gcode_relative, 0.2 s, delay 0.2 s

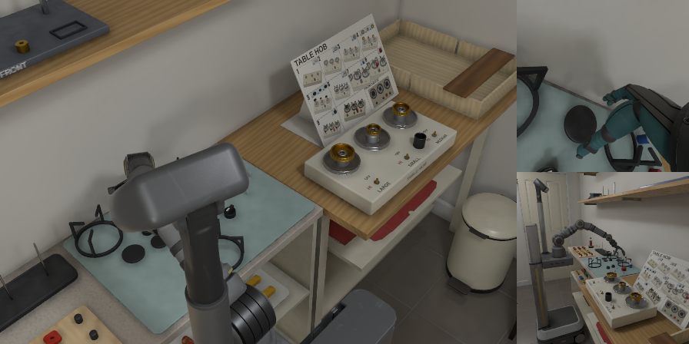R 645 -168 72, 1 0 -100, 90 -43 1, 81, tips 13 -10 103, 17 88 105, 3 90 105. Base. Camera -404 408 1159, 53 -53 -66, -73 -69 -3

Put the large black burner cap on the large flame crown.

G91 G1 X-0.2 Y-0.2 Z-11.2
